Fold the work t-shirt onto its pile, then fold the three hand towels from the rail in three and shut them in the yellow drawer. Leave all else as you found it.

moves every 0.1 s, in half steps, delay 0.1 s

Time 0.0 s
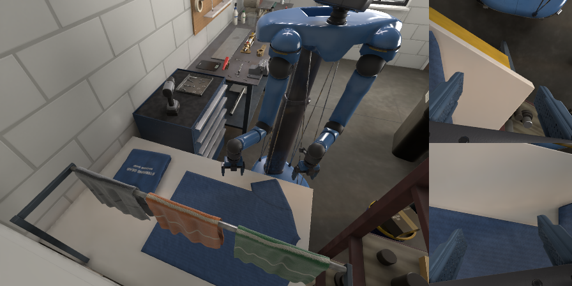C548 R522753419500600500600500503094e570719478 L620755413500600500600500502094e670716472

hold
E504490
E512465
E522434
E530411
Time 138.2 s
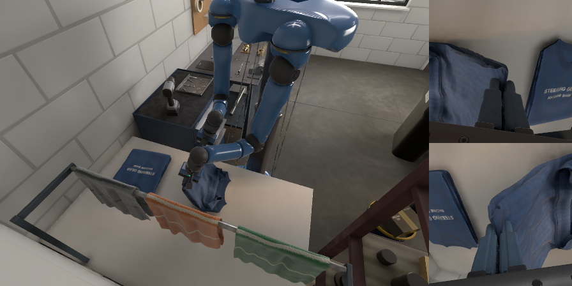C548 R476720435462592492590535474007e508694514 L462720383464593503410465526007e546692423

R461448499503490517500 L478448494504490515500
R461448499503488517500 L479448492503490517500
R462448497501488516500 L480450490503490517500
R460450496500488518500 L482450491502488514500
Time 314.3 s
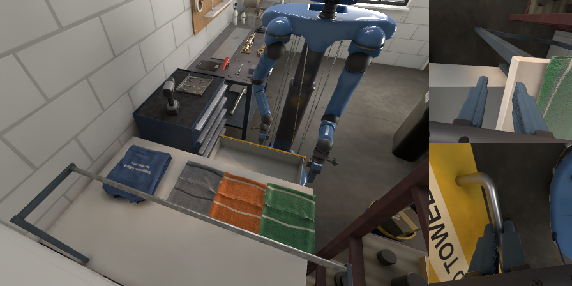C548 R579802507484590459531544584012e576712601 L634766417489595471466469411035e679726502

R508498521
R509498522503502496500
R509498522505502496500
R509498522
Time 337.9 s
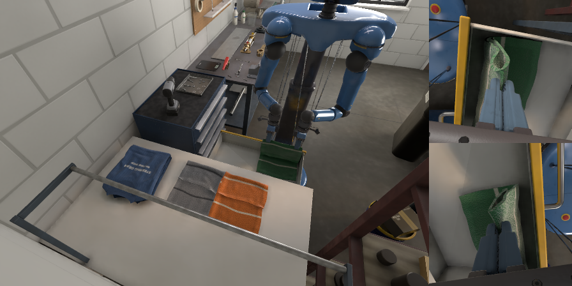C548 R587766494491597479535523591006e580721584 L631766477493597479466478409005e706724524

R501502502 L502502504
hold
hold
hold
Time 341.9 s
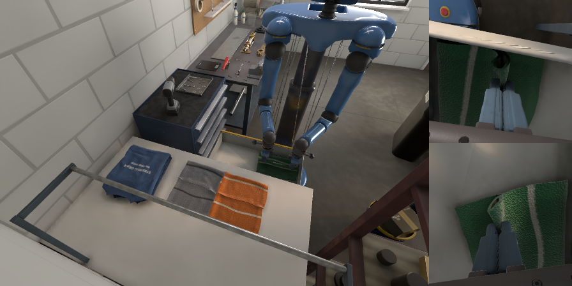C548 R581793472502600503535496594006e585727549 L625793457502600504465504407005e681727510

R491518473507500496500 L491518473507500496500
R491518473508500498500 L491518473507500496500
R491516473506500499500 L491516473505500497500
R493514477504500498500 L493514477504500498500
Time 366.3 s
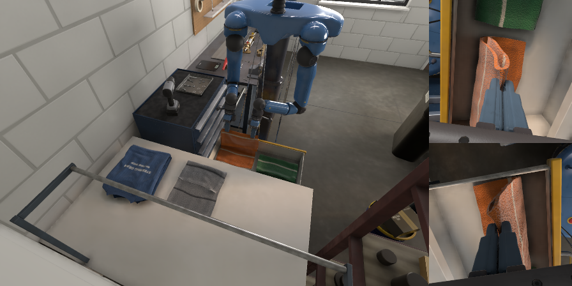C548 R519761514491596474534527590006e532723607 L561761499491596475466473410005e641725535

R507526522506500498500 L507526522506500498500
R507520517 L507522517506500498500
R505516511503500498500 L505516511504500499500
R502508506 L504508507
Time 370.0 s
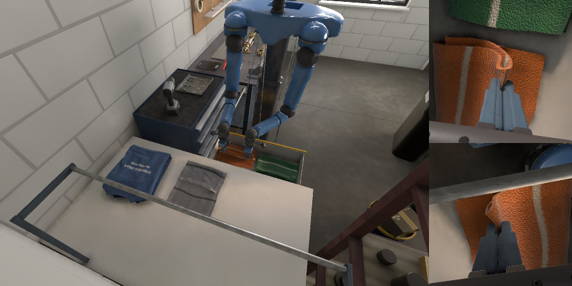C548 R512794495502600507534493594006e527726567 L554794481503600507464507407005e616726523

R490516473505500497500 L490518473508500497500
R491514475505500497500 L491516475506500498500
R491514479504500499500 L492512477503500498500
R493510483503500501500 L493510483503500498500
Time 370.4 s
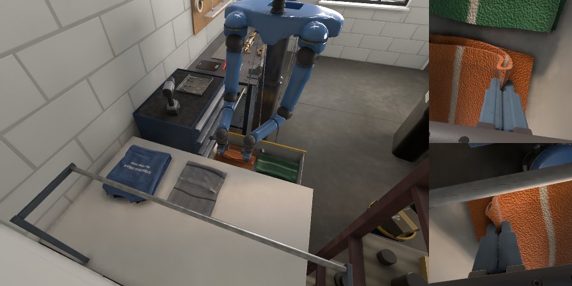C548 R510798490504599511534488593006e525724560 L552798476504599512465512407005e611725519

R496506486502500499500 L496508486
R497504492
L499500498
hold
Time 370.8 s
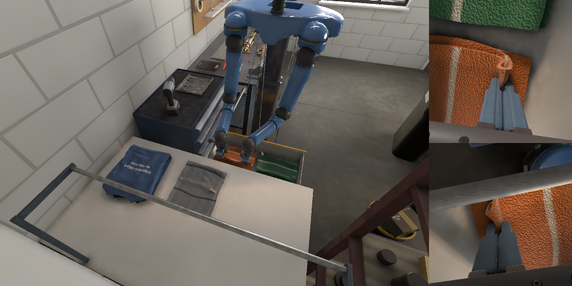C548 R509800487505599513534486593006e524723555 L551800473505599513465514407005e608724516

hold
hold
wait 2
R499500498500502500520 L499500498500500500521
R499500496 L498500494
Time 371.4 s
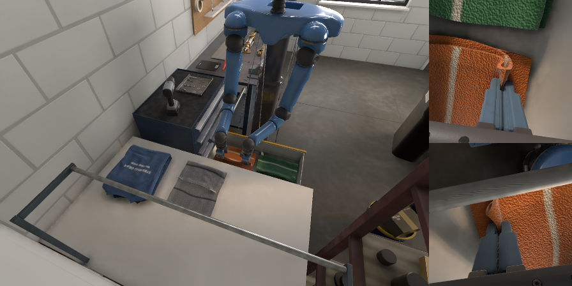C548 R509800487505599513534486593006e524723556 L551800473505599513465514407005e608724516

R498498494 L497498492
R497498492 L498498494
R496500491 L497500492
R495500489 L496500491
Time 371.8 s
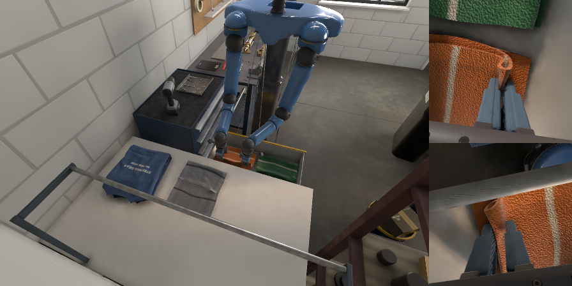C548 R508800486505599513535486593026e523722554 L551800471505599513465514407022e606723514

R495500484493500504500 L495500484495500503500
R492498481487500506500 L491498479487500506500
R492498481484500505500 L491498479483500507500
R492496481483500507500 L492496481481500508500
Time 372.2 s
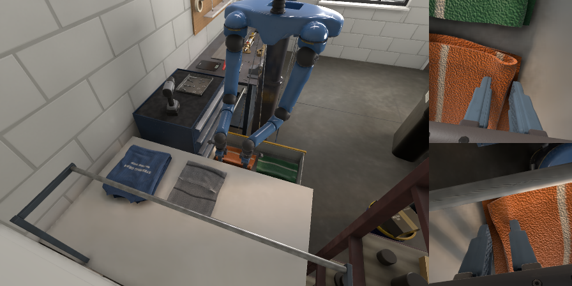C548 R507800482502600507535493593026e523723554 L549800467502600507464507407026e607724515

R492492481483500507500 L493492483483500507500
R495486484483500507500 L495486484483498507500
R497478488483500507500 L497478488483498507500
R497470492483500507503 L498470494483500507503
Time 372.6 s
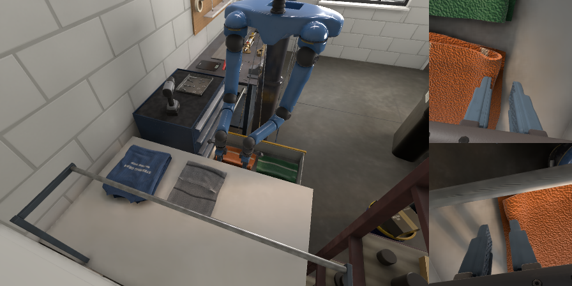C548 R506797478497600494535507593026e525724560 L548797464497600493465493407026e611725519

R498460497484500505500 L498460497484500505500
R499454498487500506506 L499454498488500503506
R501452497492500503500 L498452497492500503500
R501454497496500501508 L498454497497500502500
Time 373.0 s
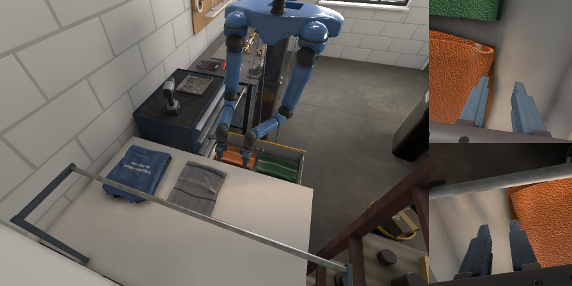C548 R505790477493598484535518592026e526725565 L548790463494598483466482408032e614726522

R498454497 L497454495
R496456498 L497454495498500501504
R494454499498500501500 L494454494
R494454499498500501505 L494454494499500498503
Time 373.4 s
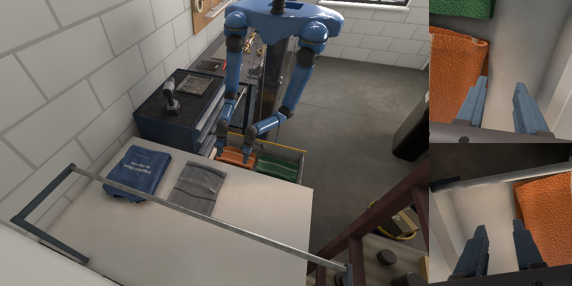C548 R505779477493598482535520592034e526725566 L547779462492598481466480408036e614726522

R492456498 L490454492
R487458494 L486458490
R478462488 L478464485
R472468483500500500504 L472468483500500500504
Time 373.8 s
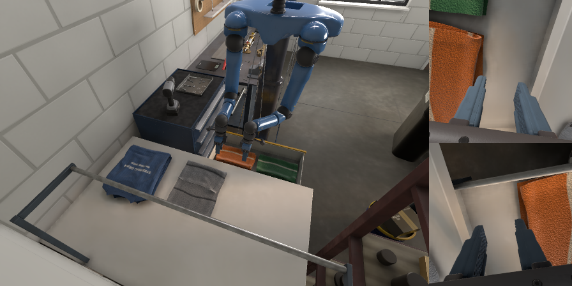C548 R502768476492598481535521591039e525725563 L544768460493598481466480408039e610725519

R467474483 L468474480
R462478482 L466478481
R461482480 L464480481
R461484480500500500503 L464484481500500500503
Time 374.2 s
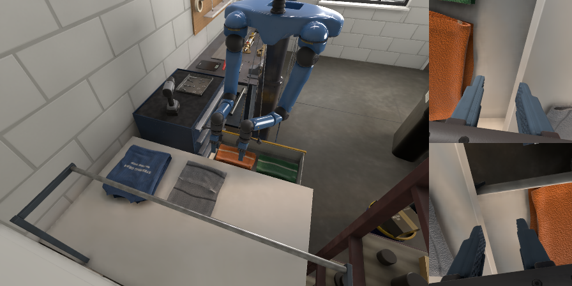C548 R494763472492598481535521591043e522723557 L537763456493598481466480408043e602722513

R461488480 L462488479
R460490479 L462490479
R460494479 L461494478
R460498479 L461498478
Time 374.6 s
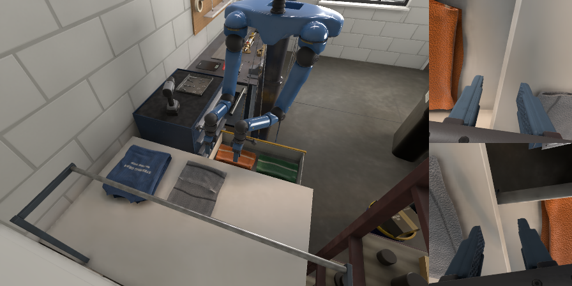C548 R486760467493598481535520592046e517721550 L529760451493598481466480408046e594719508

R459500477 L461500478
R459500477500500500503 L463500476498500501503
R459502477 L463502476
R461504478 L462504475
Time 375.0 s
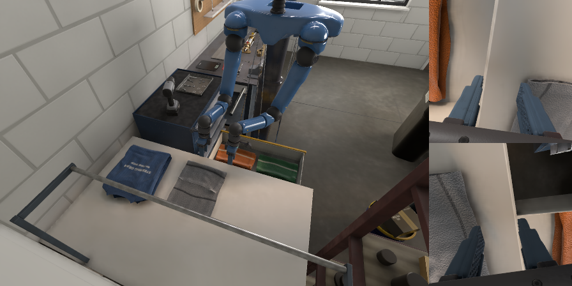C548 R476761462493598481535520592046e512717544 L520761446493598480466479408046e587714503

R461504478 L462504475
R461506478 L463506476
R464508478 L467508479
R468508480 L471508481
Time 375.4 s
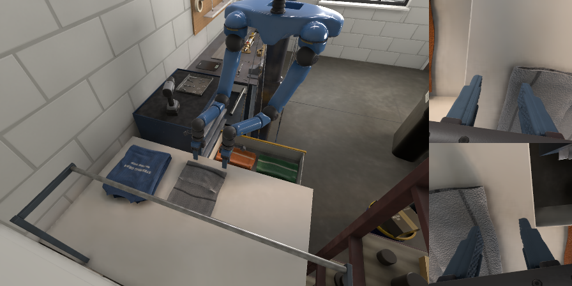C548 R468762457493598481535520592049e507713538 L512762440493598481466479408049e580708498

R476506485 L477506484
R483504489 L483506489
R492502496
hold
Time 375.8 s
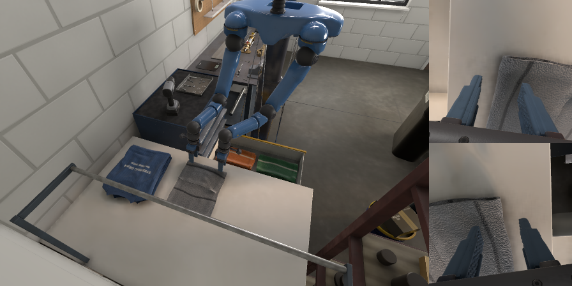C548 R463764454493598481535520592049e505711535 L507764437493598481466479408049e576704495

L500498500
hold
R500502500 L500500500
R499508498 L499508498
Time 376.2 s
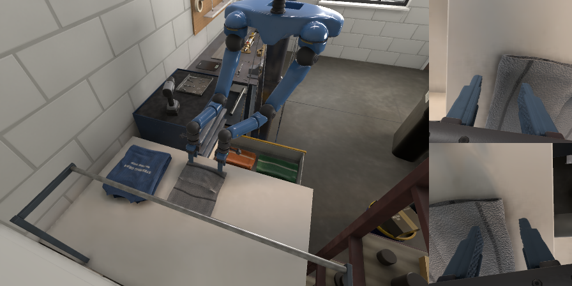C548 R463764454493598481535520592049e505711535 L507764437493598480466479408049e576704495

R499514498 L498514497
R499520498 L498518497
R501522497498500501500 L501522497
R501520497 L499522496501502502500
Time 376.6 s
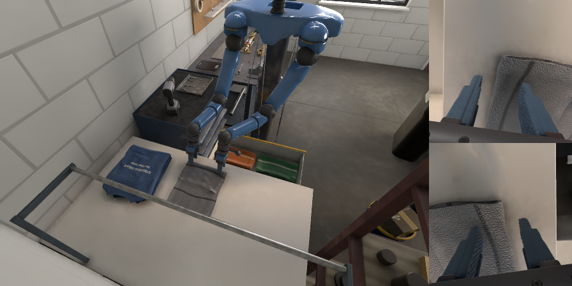C548 R462768453493598481535520592049e505711535 L507767436493598480466479408049e575703495

R499520498 L499518496
R499514498 L499512498500500500500
R499508498 L499508498
hold
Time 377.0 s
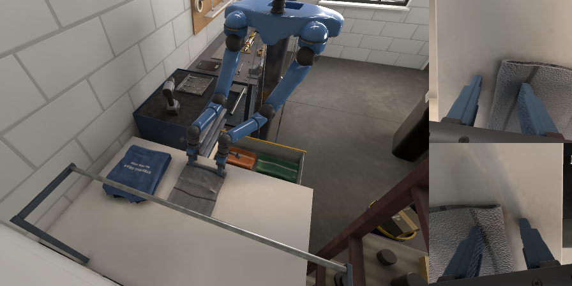C548 R462771453492598480535521591049e505710535 L506771436492598481465480409049e575702494

R500500500 L500500500
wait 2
R500502500 L500502500
R500506500 L500506500
R500508500 L499508498
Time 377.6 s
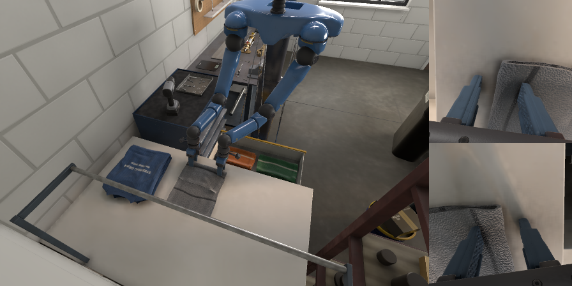C548 R462772453492598480535521591049e505710535 L506772436492598481465479409049e574702494

hold
hold
R499510498
hold
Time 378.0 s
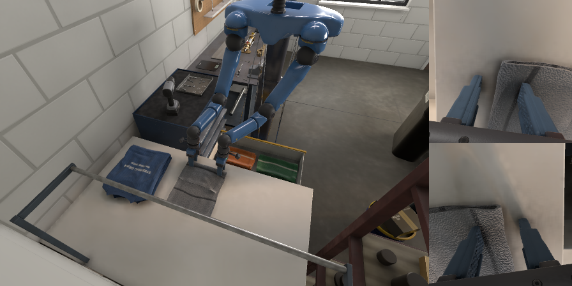C548 R462772453492598480535521591048e504710534 L506772436493598481465480408049e574701493

R500508500
R499508498500500500497 L499508498500500500497
R499508496 L499508496
R499508496498500501492 L499508496498500501492
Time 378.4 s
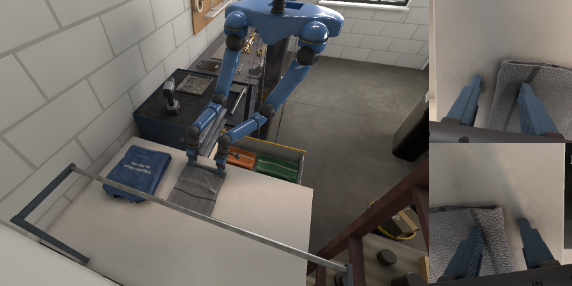C548 R462772453493598481535521592049e504710534 L506772436493598481465480408049e574701493

R498508494 L498506494
R496506491498500501492 L497506492498500501491
L496506491
R497504492498500501495 L497506492500500500495
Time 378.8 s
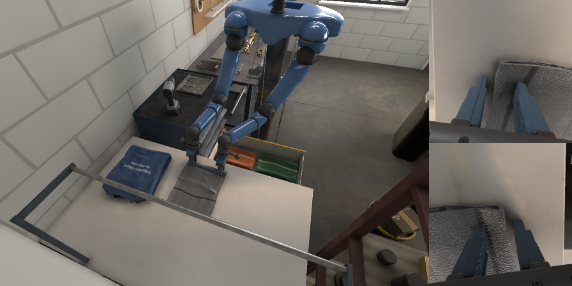C548 R462772453493598481535521592037e504709534 L506772435493598481465480409037e574701493

R498504494 L496506491
R498504494500500500495 L497504492498500501494
R497504492
R498504494500500500494 L498506494500500500496
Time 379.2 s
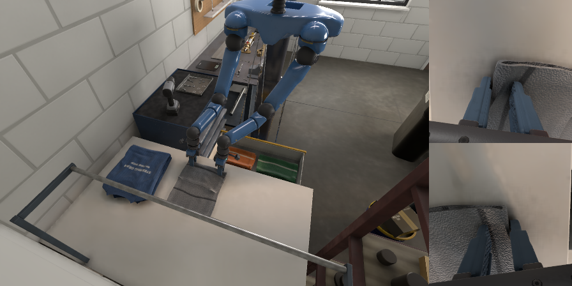C548 R462772451492598481534521592027e504709532 L506772434493598481465479409027e573700492

R497504495 L498506494
R497504495500500500496 L498506494500500500494
R498504494 L498506494
R498504494500500500494 L498506494500500500494
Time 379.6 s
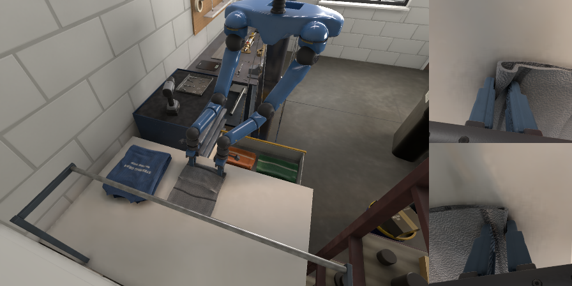C548 R461772450492598480534521592019e503708532 L505772433493598481465480408019e572698491

R497504495
R497506495500500500495 L499506496500500500495
R497506495 L499508496
R499506496500500500495 L499508496502500499496
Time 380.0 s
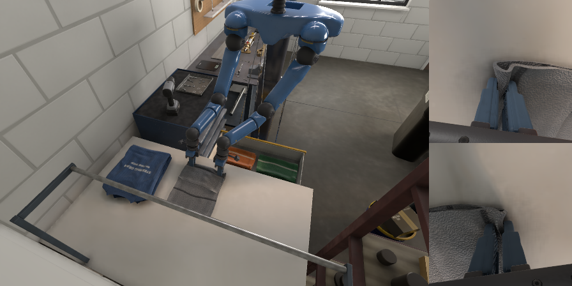C548 R461772449492598480534522591012e503707531 L505772432492598480465479409012e571697490

R499506496 L499508496
R499510496 L499510496500500500495
R498510494 L498508494500500500495
R498508497
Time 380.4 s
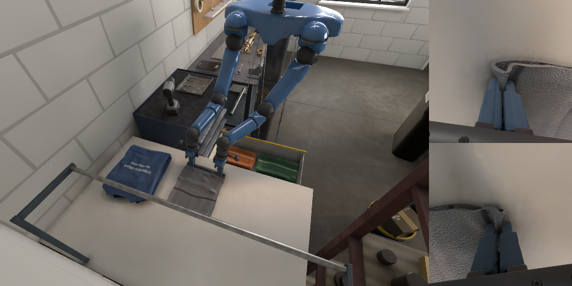C548 R461772449492598479534522591008e503707530 L504772431492598480465478409006e571697490

hold
R499508498
L503510498
R499506498
L502510499
hold
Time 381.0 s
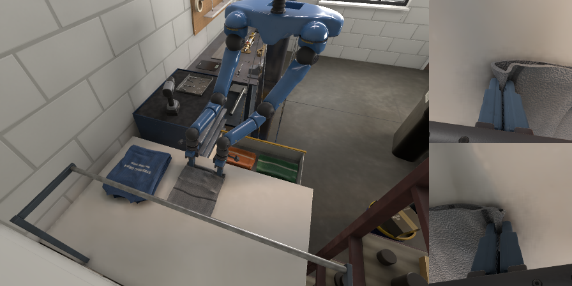C548 R461771448492598480534522591007e503707530 L504772431492598480465479409006e571697489

hold
R497496495 L501498494
R496484491 L499484491499500498500
R497470488498500501500 L497468488497500499500
R496454486 L494454487496500501500
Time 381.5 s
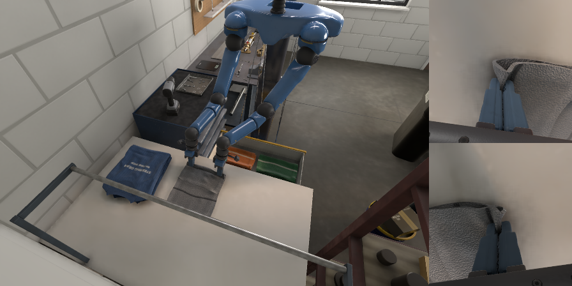C548 R460768447492597479534522591006e502706529 L504768429492598479465478409005e571697489

R496442486496500501500 L496442486496500501500
R495436484494500502500 L495438484494500502500
R493438483492500503500 L493438483492500503500
R492440481492500503500 L493438483492500503500
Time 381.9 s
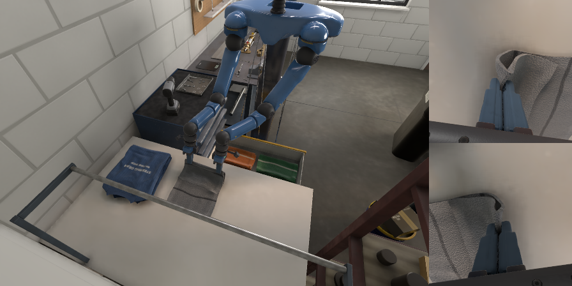C548 R459757444491597476534526590006e502705528 L503757426491597476466474410005e571697489

R494440480492500503500 L492438481492500503500
R493438478491500504500 L493440478491500504500
R493438478489500505500 L493438478488500503500
R496438479486500504500 L496436479486500504500
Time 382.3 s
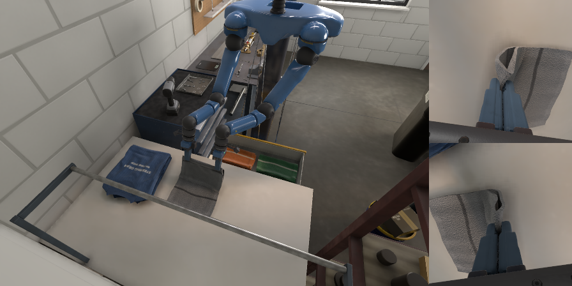C548 R457741438488594468533534588006e501703526 L501742421488594468466466412005e571696489

R498436482486500504500 L495436482486500504500
R497436485487500506500 L497438485486498504500
R500436488487500506500 L501436490487500506500
R503436493486500504500 L503436493487500506500
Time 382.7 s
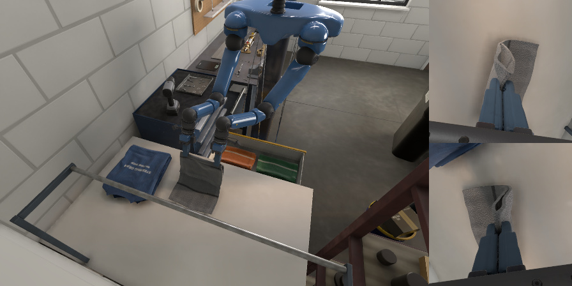C548 R457727435484590459532544584006e501702525 L500727418485590459468456416005e571696489

R509436496484500505500 L509436496484500505500
R514436500484500505500 L513436501484500505500
R518436502486500504500 L518436502486500504500
R521438503486500504500 L523438502486500504500
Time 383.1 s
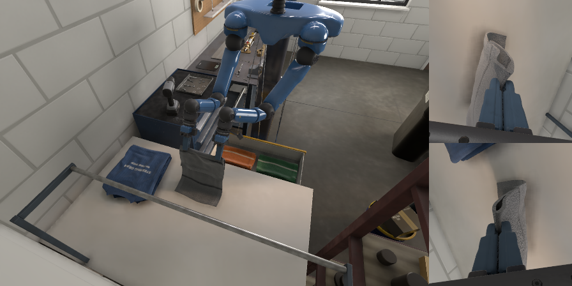C548 R459715434481585450530553579006e502703526 L502715417481585450470447421005e572698490

R527442504487500506500 L526442502484500505500
R531444504487500506500 L529444505484500505500
R535446506484500505490 L536446507486500504500
R538450511484500505500 L540450510486500504500
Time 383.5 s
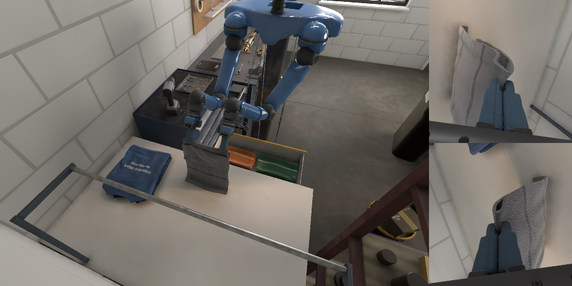C548 R465702435478578442528562573006e504705527 L509702418478578442472438427005e574701492

R545460518489500505500 L545462518489500505500
R550470525491500504500 L548470526489500505500
R549478530491498504500 L549476530492500505500
R546482534492498503500 L547482536493502504500
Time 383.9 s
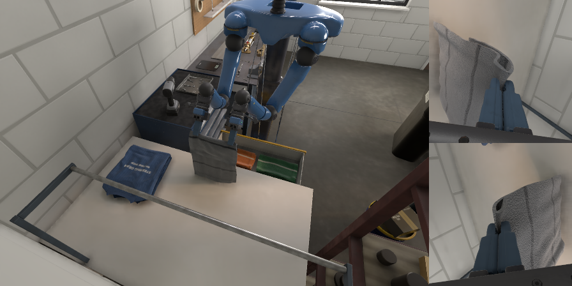C548 R476693441475571435525570567005e510709531 L520693424474571435475430433005e580707496

R545484535494500502500 L547486539495502503500
R546486537494500502500 L545486540495502503500
R545490540 L544488541496502505500
R544492541497500502500 L543492544498502504500
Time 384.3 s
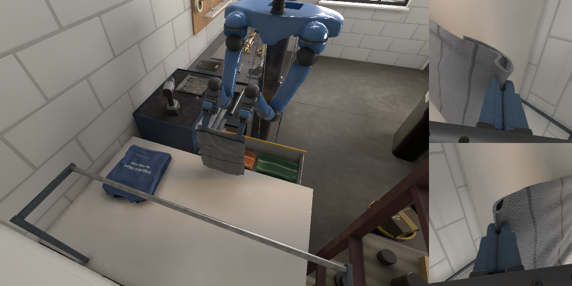C548 R485691448474569432524573564005e514713534 L529691431471568433475427436005e585712500

R541496545 L541496547499502503500
R539504549500500500500 L539502549501504502500
R535514549 L536512548502504503500
R532520548502500499500 L535522549504504502500
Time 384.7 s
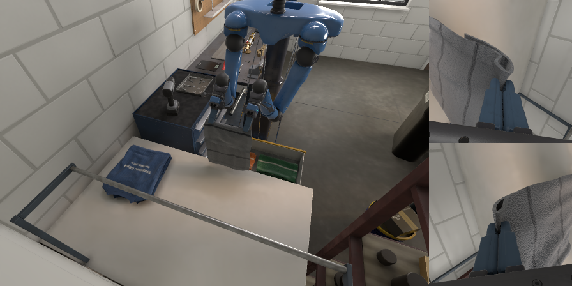C548 R494691458474568431524573564005e519717540 L538691442468568434475427437005e591717506

R530526550503500498500 L530526550506504501500
R527528552506500498500 L527528552506502501500
R525528553506500498500 L524528554506502498500
R522526555508500497500 L522528555508500497500
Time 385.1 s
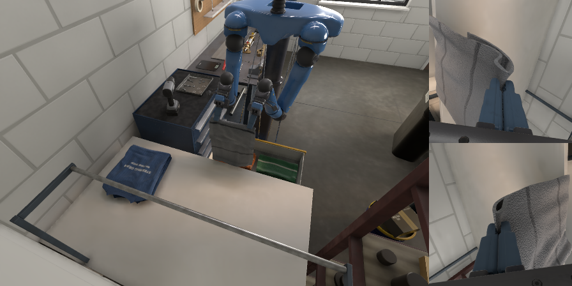C548 R500697469475570434525571566005e523721550 L545697453466570437475429434005e600722513

R519530554511500495500 L521530553511500498500
R519536550513500494500 L519536550514500496500
R515542538511500495500 L515542538513500494500
R511546524512500497500 L509546525511500495500
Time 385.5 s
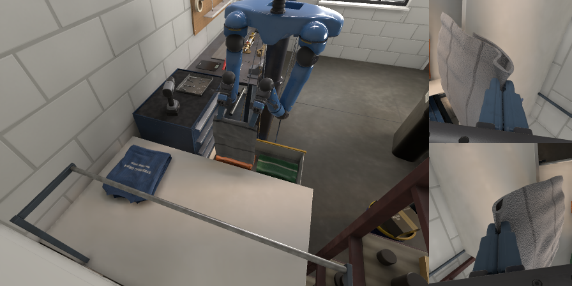C548 R505704481477576439527565571005e526724560 L549704464468576443473435429005e607724520

R506540513511500498500 L504540514509500496500
R503530508508500497500 L504530507508500497490
R501516504 L501516502
L500506500
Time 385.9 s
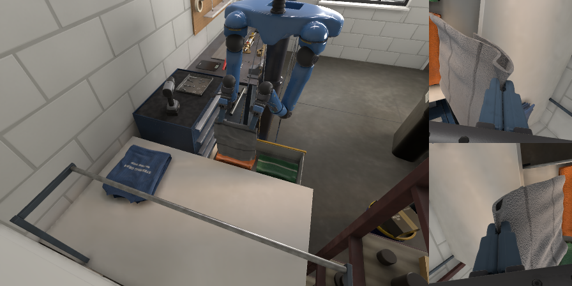C548 R506712483479580444528560575005e527726567 L550712467470580448471440425005e613726524

R500500500
hold
hold
hold
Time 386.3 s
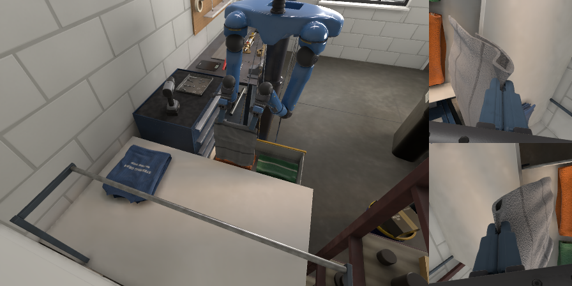C548 R506712483479580444528560575005e527726567 L550712467470580448471440425005e613726524

hold
hold
hold
hold
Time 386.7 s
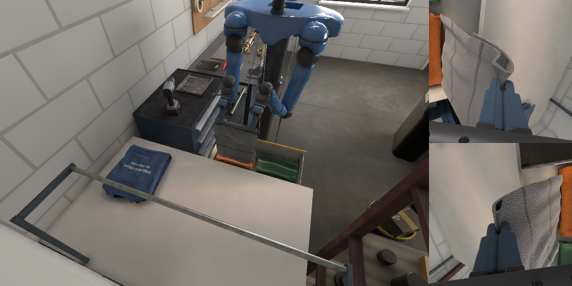C548 R506712483479580444528560575005e527726567 L550712467470580448471440425005e613726524

hold
hold
hold
hold
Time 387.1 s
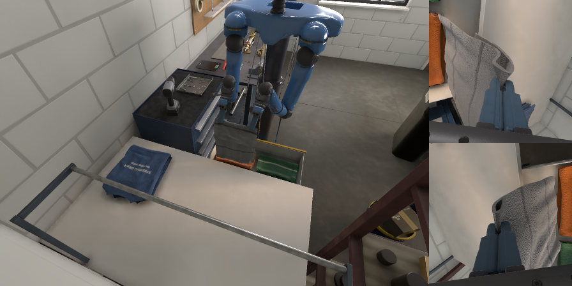C548 R506712483479580444528560575005e527726567 L550712467470580448471440425005e613726524

hold
hold
hold
hold
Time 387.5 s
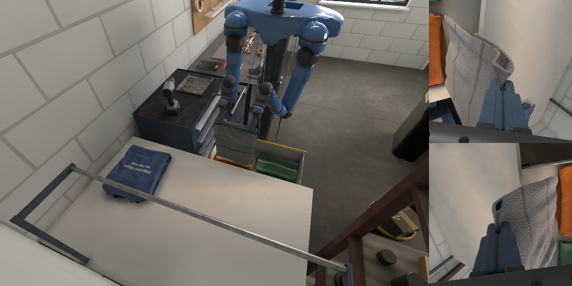C548 R506712483479580444528560575005e527726567 L550712467470580448471440425005e613726524

hold
hold
hold
hold
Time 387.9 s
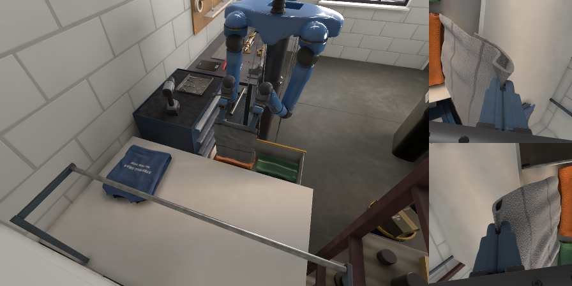C548 R506712483479580444528560575005e527726567 L550712467470580448471440425005e613726524

hold
hold
hold
hold
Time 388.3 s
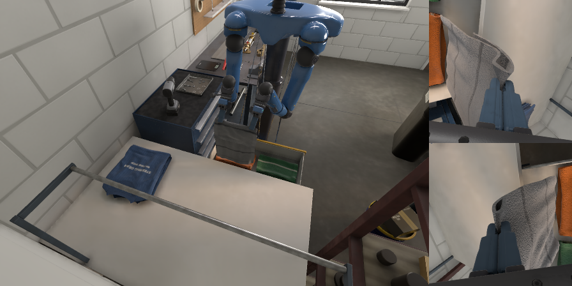C548 R506712483479580444528560575005e527726567 L550712467470580448471440425005e613726524

hold
hold
hold
hold
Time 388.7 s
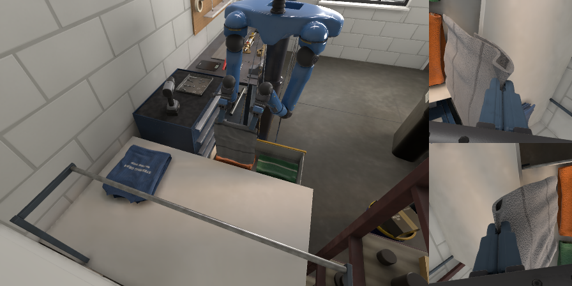C548 R506712483479580444528560575005e527726567 L550712467470580448471440425005e613726524

hold
hold
hold
hold
